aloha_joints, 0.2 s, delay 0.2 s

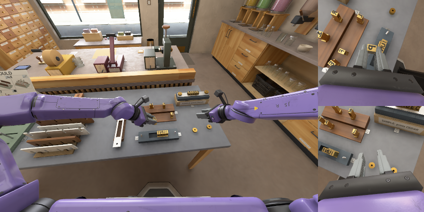R joints 168 19 -8 134 79 -17 62, 472 -235 997, 52 37 -77, 57 -82 0, 33. L joints 123 45 51 124 94 29 -7, 451 30 973, 23 -61 -76, -94 -35 -1, 21. Torso joints 744. Base. Camera 128 -1 1457, 66 -1 -75, -1 -100 0
[2.145, 0.779, 0.882, 2.171, 1.643, 0.501, -0.130, 0.23, 2.926, 0.324, -0.147, 2.341, 1.374, -0.294, 1.087, 0.35, 0.744, 0.000, 0.000, 0.000]

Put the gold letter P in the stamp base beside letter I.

[1.921, 0.825, 0.909, 2.145, 1.782, 0.500, -0.622, 0.00, 2.927, 0.325, -0.147, 2.342, 1.375, -0.292, 1.084, 0.35, 0.744, 0.000, 0.000, 0.000]
